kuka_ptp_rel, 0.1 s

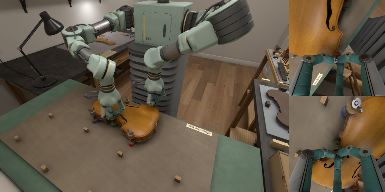R joints 84 13 -97 86 -125 98 43, 510 -18 913, 0 -1 -100, -100 0 0, 8, tips 0 -13 132, 15 3 132, -6 6 131. L joints 106 22 -130 132 -119 65 -30, 342 110 914, 0 0 -100, -51 -86 0, 8, tips 0 10 130, 9 -11 132, -12 3 128. Torso joints 412. Base. Camera 850 332 1392, -69 -37 -62, -47 88 0

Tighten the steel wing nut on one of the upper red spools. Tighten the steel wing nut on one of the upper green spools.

R: GRIP(0.0)
L: PTP_REL {A1 -0.02, A2 -0.04, A3 0.04, A4 0.00, A5 -0.03, A6 0.03, A7 0.06}
L: GRIP(0.0)
L: SET_middle({middle_x -0.6, middle_y -0.7, middle_z 2.1})
